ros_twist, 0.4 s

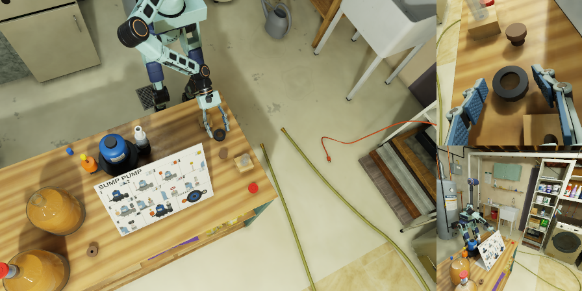R 617 0 36, 80 1 -60, 1 -100 0, 74. Base. Camera 1186 -387 1388, -34 24 -91, 42 90 8

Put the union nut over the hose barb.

twist: {linear: {x: 0.015, y: 0.002, z: -0.021}, angular: {x: 0.00, y: 0.00, z: 0.00}}
gripper: {position: 0.074}
cmd_vel: {linear: {x: 0.000, y: 0.000}, angular: {z: 0.000}}
